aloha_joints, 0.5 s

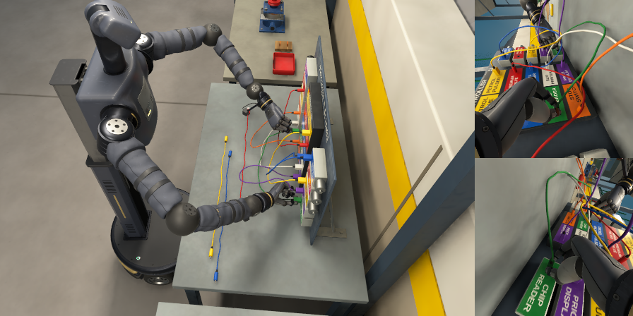R joints 71 49 -110 84 -84 -12 88, 661 -224 75, 90 -7 -44, 5 100 -6, 4, tips 17 34 124, 16 61 126, 6 45 63, -10 43 56, -22 42 51. L joints 79 38 -108 88 -22 -6 45, 664 79 142, 81 -9 -58, 2 99 -12, 0, tips 14 -37 126, 16 -52 126, 7 -45 63, -10 -43 57, -22 -42 52. Torso joints 742. Base. Camera 435 -960 1260, 0 62 -78, 100 -1 0
[1.384, 0.666, -1.886, 1.540, -0.379, -0.111, 0.785, 0.00, 0.014, -0.037, 0.126, 0.016, -0.052, 0.126, 0.007, -0.045, 0.063, -0.010, -0.043, 0.057, -0.022, -0.042, 0.052, 1.234, 0.859, -1.911, 1.464, -1.461, -0.217, 1.543, 0.04, 0.017, 0.034, 0.124, 0.016, 0.061, 0.126, 0.006, 0.045, 0.063, -0.010, 0.043, 0.056, -0.022, 0.042, 0.051, 0.742, 0.000, 0.000, 0.000]

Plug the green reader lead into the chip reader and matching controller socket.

[1.378, 0.652, -1.875, 1.504, -0.380, -0.092, 0.786, 0.00, 0.017, -0.059, 0.118, 0.020, -0.032, 0.117, 0.007, -0.045, 0.063, -0.010, -0.043, 0.056, -0.021, -0.041, 0.051, 1.236, 0.849, -1.910, 1.444, -1.489, -0.217, 1.576, 0.00, 0.019, 0.070, 0.107, 0.023, 0.025, 0.107, 0.006, 0.045, 0.063, -0.010, 0.043, 0.056, -0.021, 0.042, 0.051, 0.742, 0.000, 0.000, 0.000]
